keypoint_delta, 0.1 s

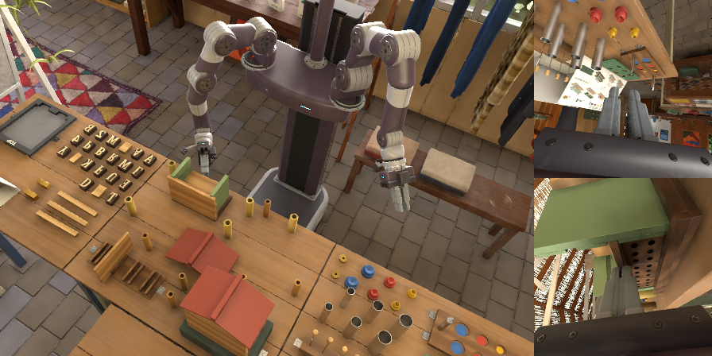R -161 1281 987, 12 -1 -99, 0 100 -1, 2. L 493 1070 716, 25 65 -72, 95 -1 32, 14. Base. Camera 1352, 5 80 60, 100 -6 0

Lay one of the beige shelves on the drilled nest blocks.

R499499497500497500500506500 L500500500 B500500500
